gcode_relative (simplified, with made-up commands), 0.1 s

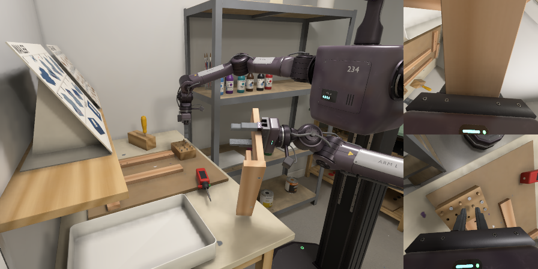R 491 -568 126, 8 22 -97, 29 93 23, 20. L 527 -20 329, 88 -48 0, 23 42 88, 59. Base. Camera 861 525 574, -36 -86 -36, -92 39 -1

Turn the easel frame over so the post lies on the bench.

T1 G91 G1 X-2.5 Y-16.7 Z1.8 A-2.3 B1.6 C-5.0 S20.4
T2 G91 G1 X3.7 Y7.8 Z-3.6 A-5.8 B3.2 C-0.1 S49.7
